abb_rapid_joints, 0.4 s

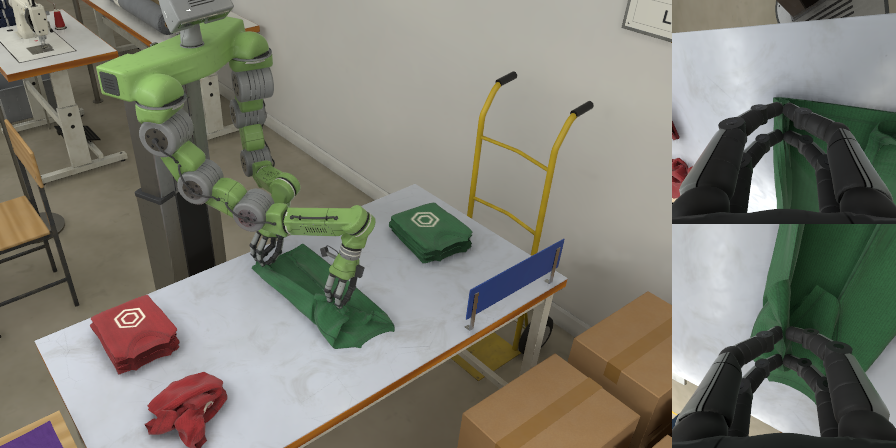R joints -13 30 25 45 111 142 48, 588 -142 78, -12 -25 -96, 5 96 -26, 0, tips 19 -6 147, 18 9 146, -18 5 146, -18 -8 147. L joints -36 -33 41 100 158 127 64, 260 -52 39, -16 -37 -92, 36 84 -40, 0, tips 18 6 146, 18 -9 148, -18 -7 148, -18 8 146. Torso joints 727. Base. Camera 1310 -1364 1322, -42 71 -57, 86 51 -1
T_ROB_R: MoveAbsJ [-12.6,30.1,25.2,45.0,111.0,141.9,47.6], vmax, fine, tool0;
T_ROB_R: g_MoveTo 0.0;
T_ROB_R: Set_thumb [19.0,-6.5,147.1];
T_ROB_R: Set_index [18.4,9.2,146.0];
T_ROB_R: Set_middle [-18.4,5.2,146.2];
T_ROB_R: Set_ring [-18.4,-8.3,147.1];
T_ROB_L: MoveAbsJ [-36.1,-33.0,40.6,100.4,158.3,126.6,64.1], vmax, fine, tool0;
T_ROB_L: g_MoveTo 0.0;
T_ROB_L: Set_thumb [18.2,5.7,145.9];
T_ROB_L: Set_index [18.4,-8.8,147.7];
T_ROB_L: Set_middle [-18.4,-7.2,147.6];
T_ROB_L: Set_ring [-18.4,7.6,146.2];
Set_torso [726.8];
Set_base [0.0,0.0,0.0];

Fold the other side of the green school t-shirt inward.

T_ROB_R: MoveAbsJ [-15.5,39.0,13.2,40.3,118.7,129.9,54.3], vmax, fine, tool0;
T_ROB_R: Set_thumb [18.3,26.2,125.3];
T_ROB_R: Set_index [18.4,-33.3,114.5];
T_ROB_R: Set_middle [-18.4,-36.1,113.8];
T_ROB_R: Set_ring [-18.4,35.1,113.6];
T_ROB_L: MoveAbsJ [-32.6,-32.9,38.7,99.6,162.1,124.4,61.7], vmax, fine, tool0;
T_ROB_L: Set_thumb [18.2,-24.6,125.6];
T_ROB_L: Set_index [18.4,37.0,112.0];
T_ROB_L: Set_middle [-18.4,38.2,111.8];
T_ROB_L: Set_ring [-18.4,-34.3,114.4];
Set_base [0.1,0.1,0.0];
